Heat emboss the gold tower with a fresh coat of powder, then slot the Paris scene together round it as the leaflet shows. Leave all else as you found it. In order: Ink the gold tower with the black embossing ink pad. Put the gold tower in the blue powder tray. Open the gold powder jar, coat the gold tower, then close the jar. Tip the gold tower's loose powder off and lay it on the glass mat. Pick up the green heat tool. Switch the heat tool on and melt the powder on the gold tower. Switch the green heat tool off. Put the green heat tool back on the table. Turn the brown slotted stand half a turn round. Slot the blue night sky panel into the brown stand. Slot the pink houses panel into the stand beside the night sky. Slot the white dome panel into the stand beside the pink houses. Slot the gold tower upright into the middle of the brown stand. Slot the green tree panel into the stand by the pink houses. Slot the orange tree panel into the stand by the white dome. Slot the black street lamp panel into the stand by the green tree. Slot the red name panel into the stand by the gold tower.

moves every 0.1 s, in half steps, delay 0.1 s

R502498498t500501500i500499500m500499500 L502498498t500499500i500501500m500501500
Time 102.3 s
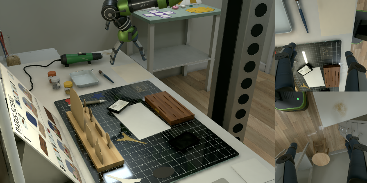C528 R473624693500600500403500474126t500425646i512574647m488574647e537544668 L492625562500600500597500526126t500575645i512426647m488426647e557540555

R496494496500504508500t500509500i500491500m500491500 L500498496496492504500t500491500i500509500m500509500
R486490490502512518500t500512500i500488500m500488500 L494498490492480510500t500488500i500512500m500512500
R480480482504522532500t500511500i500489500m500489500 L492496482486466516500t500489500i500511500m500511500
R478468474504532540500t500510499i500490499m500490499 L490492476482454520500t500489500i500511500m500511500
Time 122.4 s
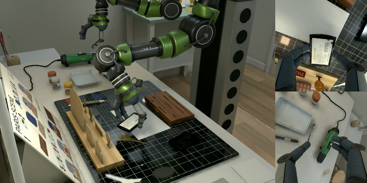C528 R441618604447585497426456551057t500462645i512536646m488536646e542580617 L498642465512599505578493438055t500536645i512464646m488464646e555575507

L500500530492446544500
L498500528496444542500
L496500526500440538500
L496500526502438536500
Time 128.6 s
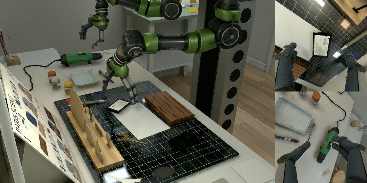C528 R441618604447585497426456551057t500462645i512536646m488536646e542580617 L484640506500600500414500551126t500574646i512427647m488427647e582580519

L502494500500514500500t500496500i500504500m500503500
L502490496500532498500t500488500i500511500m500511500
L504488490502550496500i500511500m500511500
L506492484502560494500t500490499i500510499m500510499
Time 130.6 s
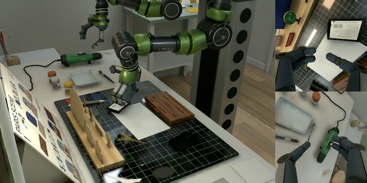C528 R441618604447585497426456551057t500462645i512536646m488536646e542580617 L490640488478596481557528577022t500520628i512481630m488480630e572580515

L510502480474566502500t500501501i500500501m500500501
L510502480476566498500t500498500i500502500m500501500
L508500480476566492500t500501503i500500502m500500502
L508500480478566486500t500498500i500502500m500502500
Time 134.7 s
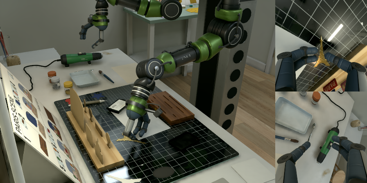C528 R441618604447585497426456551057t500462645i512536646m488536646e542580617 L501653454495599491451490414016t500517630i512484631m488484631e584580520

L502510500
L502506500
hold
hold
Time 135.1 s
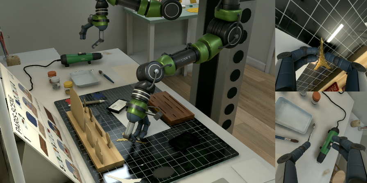C528 R441618604447585497426456551057t500462645i512536646m488536646e542580617 L501655454495599491451490414016t500517630i512484631m488484631e583580520

hold
L500500502
L500502502
L500504500
L502504500
L502504500
hold
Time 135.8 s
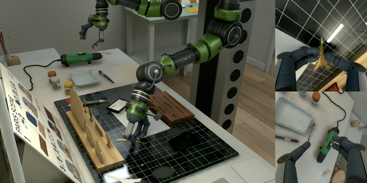C528 R441618605447585497426456551057t500462645i512536646m488536646e542580617 L501655454495599491451490414016t500517630i512484630m488484630e583580519

Li500500501
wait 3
Li500499501m500499501
hold
Lt500495500i500504501m500504501
hold
L502502500t500495500i500504501m500504501
Lt500495500i500505501m500504501
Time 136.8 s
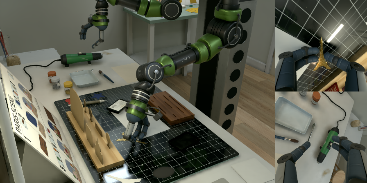C528 R441618604447585497426456551057t500462645i512536646m488536646e542580617 L501656454495599491451490414010t500514630i512487630m488487630e583580519

Lt500495500i500505501m500504501
Lt500495500i500505500m500505500
Lt500499500i500501500m500500501
Lt500496498i500502499m500502499
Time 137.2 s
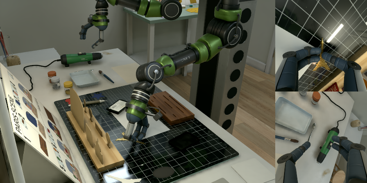C528 R441618604447585497426456551057t500462645i512536646m488536646e542580617 L501655454495599491451489414002t500510630i512492631m488491631e583580519

Lt500495497i500504498m500504498
hold
Lt500495497
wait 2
L502494500
L504490500
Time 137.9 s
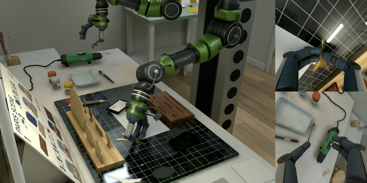C528 R441618604447585497426456551057t500462645i512536646m488536646e542580617 L501655454495599491451489414002t500510630i512492631m488491631e583580519

L504484500
L504480502
L502474502
L502474502
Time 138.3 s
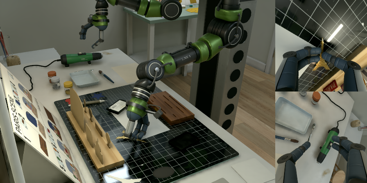C528 R441618604447585497426456551057t500462645i512536646m488536646e542580617 L501653454495599491451489414002t500510631i512492631m488491631e584580520

L500480500
hold
hold
hold
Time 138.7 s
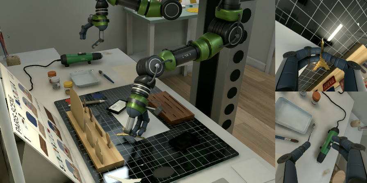C528 R441618604447585497426456551057t500462645i512536646m488536646e542580617 L501650454495599491451490414002t500510631i512492631m488491631e584580520

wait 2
L500474506500502500500
L496450514500504500500
L488438536500510500500
L479444562500516500500
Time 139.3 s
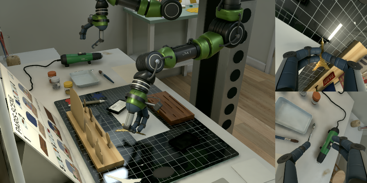C528 R441618604447585497426456551057t500462645i512536646m488536646e542580617 L501645455495599491449489414002t500510631i512492631m488491631e585580521

L467460592500522500500
L459474612502526500500
L455486622502530500500
L455490624502532500500
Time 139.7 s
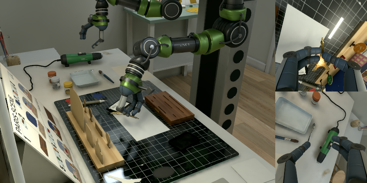C528 R441618604447585497426456551057t500462645i512536646m488536646e542580617 L495638471494599491439489422002t500510631i512492631m488491631e589580522

L453490626502532500500
L453490626502532500500
L453490626502532502500
L453490626502532502500
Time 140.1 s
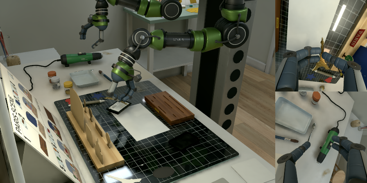C528 R441618604447585497426456551057t500462645i512536646m488536646e542580617 L486637492493599493425490435001t500510631i512492631m488491631e589580520

L453490626502530500500
L453490628502530500500
L453490626502530500500
L455490624502532500500
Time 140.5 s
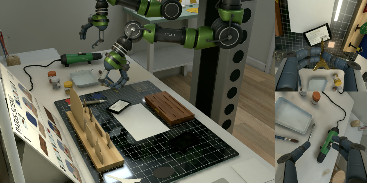C528 R441618604447585497426456551057t500462645i512536646m488536646e542580617 L478635514491599494414489449001t500510631i512492631m488491631e585580519

L459490610502528500500
L467492592502524500500
L479494558
hold
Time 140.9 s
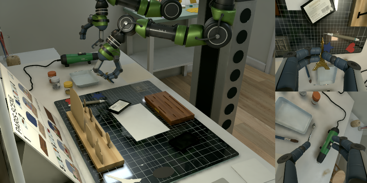C528 R441618605447585497426456551057t500462645i512536646m488536646e542580617 L471634532491599496407490464001t500510631i512492631m488491631e577580521

hold
hold
hold
hold
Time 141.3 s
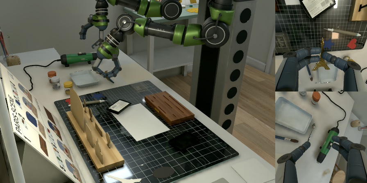C528 R441618605447585497426456551057t500462645i512536646m488536646e542580617 L470633534491600496407490465001t500510631i512492631m488491631e575580521

B500499500
B502493500
B504481500
B507466500
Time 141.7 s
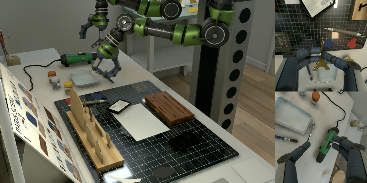C528 R441618605447585497426456551057t500462645i512536646m488536646e542580618 L469633535490599497407490465001t500510631i512492631m488491631e575580522

B510454499
B512446499
B513442499
B513442500
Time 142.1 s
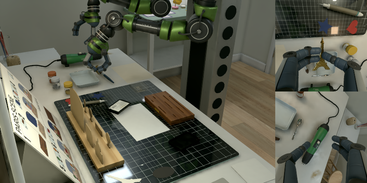C528 R427618622447585497426456551057t500462645i512536646m488536646e530580632 L456633551491600497407490465001t500510631i512492631m488491631e563580536

B512446500
B510453500
B508463499
B506477499
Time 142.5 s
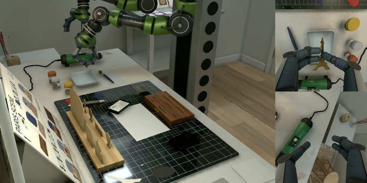C528 R413618639447585497426456551057t500462645i512536646m488536646e516580649 L441634568491600496407490465001t500510631i512492631m488491631e548580553

B502491500
hold
hold
hold
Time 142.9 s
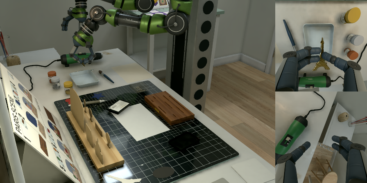C528 R411618641447585497426456551057t500462645i512536646m488536646e512580654 L439633571491600497407490465001t500510631i512492631m488491631e545580558

hold
hold
hold
hold
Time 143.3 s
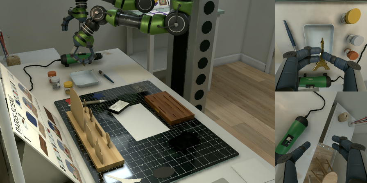C528 R410618642447585497426456551057t500462645i512536646m488536646e512580654 L439634571491600496407490465001t500510631i512492631m488491631e544580558

hold
L504502498
L502524496
L500550494
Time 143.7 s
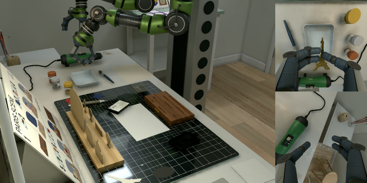C528 R411618641447585497426456551057t500462645i512536646m488536646e512580654 L439634571491600497407490465001t500510631i512492631m488491631e544580558

L500568490
L500568490500502502500
L500548492
L502524496
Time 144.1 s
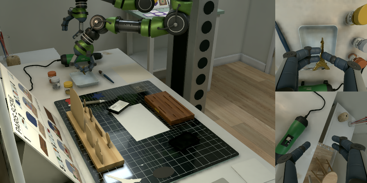C528 R410618642447585497426456551057t500462645i512536646m488536646e512580654 L439645569491599497407490466001t500510631i512492631m488491631e544580558

hold
hold
L502510502500496500500
L502522504500492500500
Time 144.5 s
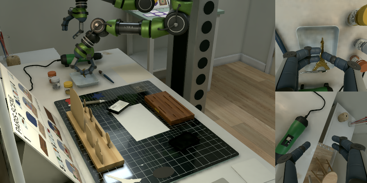C528 R411618642447585497426456551057t500462645i512536646m488536646e512580654 L439647569490599497407489466001t500510631i512492631m488491631e544580558

L504536506500490500500
L504540504
L504536502
L502528500t500496498i500503499m500503499
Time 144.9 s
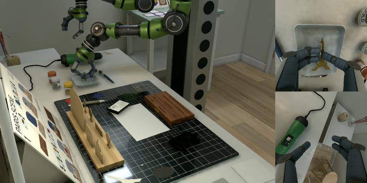C528 R411618642447585497426456551057t500462645i512536646m488536646e512580654 L439653570490599496408490462001t500510631i512492631m488491631e542580558

L502516500t500499499i500501499m500501499
Lt500501500i500499500m500499500
L502502500t500502500i500498500m500498500
Lt500504500i500496500m500496500
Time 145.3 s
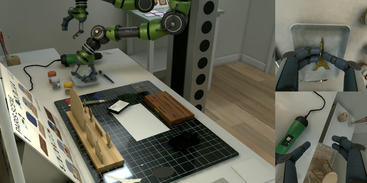C528 R411618642447585497426456551057t500462645i512536646m488536646e512580654 L439656570490599496408490462002t500510630i512492631m488491631e541580559

Lt500507500i500492500m500493500
Lt500506499
L502494500m500497500
L502486500t500501499
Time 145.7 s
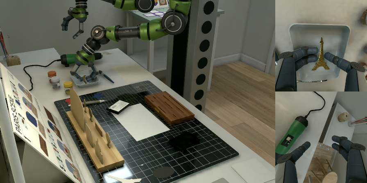C528 R411618642447585497426456551057t500462645i512536646m488536646e512580654 L439656570490599496408490462015t500517630i512485631m488484631e541580559

L502470500
L502454498
L502440498i500501499
L504438498
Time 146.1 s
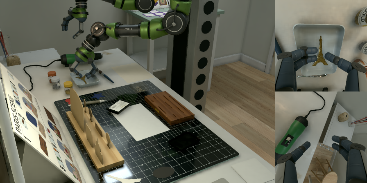C528 R411618642447585497426456551057t500462645i512536646m488536646e512580654 L439650570490599496408489462016t500517629i512483631m488484631e542580558

L502454500
hold
hold
hold
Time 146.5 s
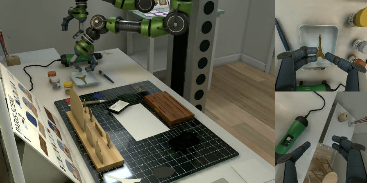C528 R411618642447585497426456551057t500462645i512536646m488536646e512580654 L439643570490599496408490462016t500517629i512484630m488484631e544580558

L502498500
Li500499501
Lt500507507i500493507m500493506
Lt500525516i500476516m500476515
Lt500545517i500461516m500460516
Lt500546510i500454510m500454510
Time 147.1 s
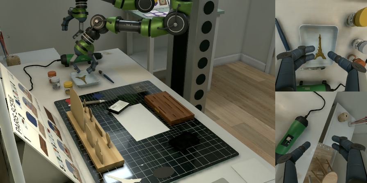C528 R411618642447585497426456551057t500462645i512536646m488536646e512580654 L439643570490599496408490462044t500531641i512470642m488471642e544580558

Lt500532502
Lt500517498i500482499m500482499
Lt500508498i500490498m500490498
hold
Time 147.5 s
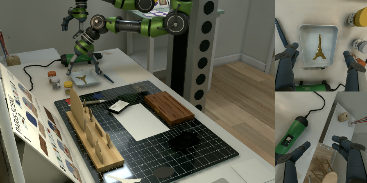C528 R411618642447585497426456551057t500462645i512536646m488536646e512580654 L439643570490599496408490462124t500572646i512431648m488431648e544580558

L502496500502498500500t500497500i500501499m500502499
L502488500508490496500t500489499i500511499m500511499
R502498498 L500480498516482492500
R504498488500500498500 L500474498526470486500t500490499i500510499m500510499
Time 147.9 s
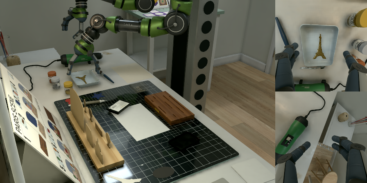C528 R411618642447585497426456551057t500462645i512536646m488536646e512580654 L439642570492600498409492458115t500567646i512435647m488435647e544580558

R506500470500498496500 L500474496534460482500t500489500i500511500m500511500
R511500438502496492500 L502476494538454478500t500487500i500512500m500512500
R515500408502494486500 L506478494540452476500t500488500i500512500m500512500
R517500382502494482500 L512484492542452476500t500488500i500511500m500512500
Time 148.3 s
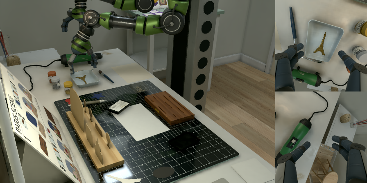C528 R412618635450587497424458550057t500462645i512536646m488536646e511580655 L439638569500598517422511439089t500554645i512448647m488448647e539579558

R519500368502492480500 L518488492542452476500t500488500i500512500m500511500
R521500362502492482500 L522492490542452476500t500496500i500503500m500503500
R523500360502492482500 L524494490542452476500t500498500i500502500m500502500
R523500360500492480500 L526494490542452476500t500498500i500501500m500502500
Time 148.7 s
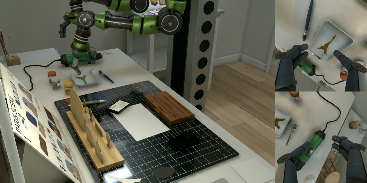C528 R415619613460592497418465546057t500462645i512536646m488536646e502580654 L442636569504590543445538425068t500543645i512458647m488458647e536579557

R523500358500492480500 L526494490542452476500t500494500i500505500m500505500
R523500358500492478500 L526494492542452476500t500499500i500501500m500501500
R523500358502492478500 L526496492542452476500t500496500i500504500m500504500
R521500360502490476500 L526496492542452476500t500501500i500501500m500501500
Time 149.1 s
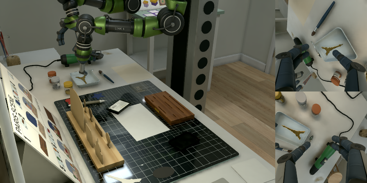C528 R419619588471596497413475542057t500462645i512536646m488536646e491579647 L446635568500576565474563427063t500540645i512460647m488461647e536579554

R521500360502490476500 L528496492542452476500
R521502360502490476500 L528494492540452478500t500501500m500499500
R521504360502490478500 L528494492540452478500
R519516368502492478500 L528496494542452478500
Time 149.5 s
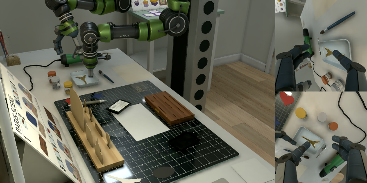C528 R423620564485599499408487536057t500462645i512536646m488536646e478575633 L450634567488558580504581442062t500540645i512461647m488462647e539579553

R517528378502492480500 L528496494542452476500
R515544402502494482500 L526496496542452476500
R513550426500494486500 L526496496542452476500
R508538458498496490500 L528496496542450478500
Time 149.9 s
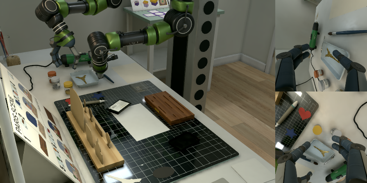C528 R426625544497600501405497531057t500462645i512536646m488536646e468566616 L454633566470540586529590469062t500540645i512461647m488461647e545580553

L530496498542450478500
L528494498542452476500
L528494498542452476500
L528494498542452476500
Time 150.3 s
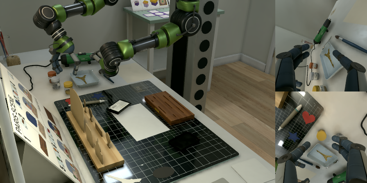C528 R427629540500600500405500530057t500462645i512536646m488536646e465562611 L458632565448524582546589503062t500540645i512461647m488461647e552580556

R500500502 L528496498542452478500
L526494498542452478500
L526494500542452478500
L524494500536458480500
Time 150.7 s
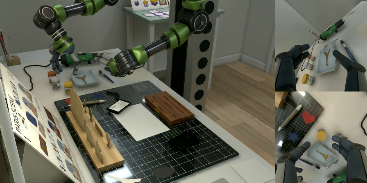C528 R427629540500600500405500530057t500462645i512536646m488536646e465562611 L462631564429513569551577539062t500540645i512461647m488461647e561580561

L520496500530464484500
L512496500520478490500
hold
hold
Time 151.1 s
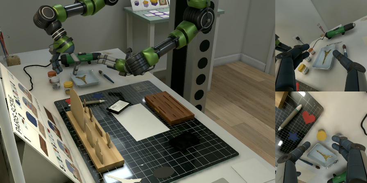C528 R427629540500600500405500530057t500462645i512536646m488536646e465562611 L465630564417509555548564561062t500540645i512461647m488461647e567578567

L502500502
hold
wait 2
L500498504
R500498502
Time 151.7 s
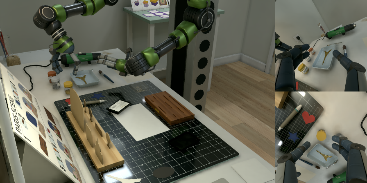C528 R427629540500600500405500530057t500462645i512536646m488536646e465562611 L465630563417509555548563561062t500540645i512461647m488461647e568578567

L500498504
hold
hold
R502516502
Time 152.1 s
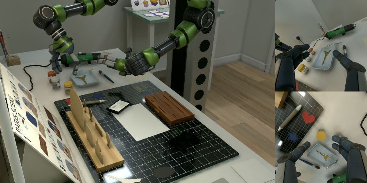C528 R427629540500600500405500530057t500462645i512536646m488536646e465562611 L465630564417509555548563561062t500540645i512461647m488461647e568578567

R502536502t500506500i500496500m500496500
R504554502t500502500i500498500m500498500
R504560502t500508499i500494499m500494499
R504554502t500499500i500499500m500499500
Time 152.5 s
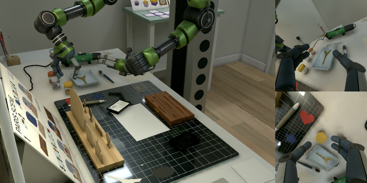C528 R427636540500600500405500530052t500466645i512534646m488534646e464561610 L465630564417509555548563561062t500540645i512461647m488461647e568578567

R502542502t500503500i500497500m500497500
R502526502t500504501i500496501m500496501
R500514502t500504500
Rt500504500i500495500m500495500
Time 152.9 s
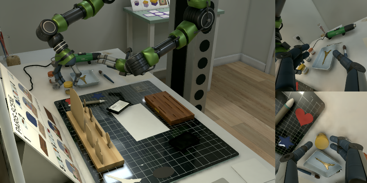C528 R427643540500600500405500530044t500470645i512530647m488530647e463559608 L465630564417509555548563561062t500540645i512461647m488461647e568578567

Rt500505500i500495500m500495500
Ri500495500m500495500
Rt500504500i500495500m500495500
Rt500505500i500495500m500495500
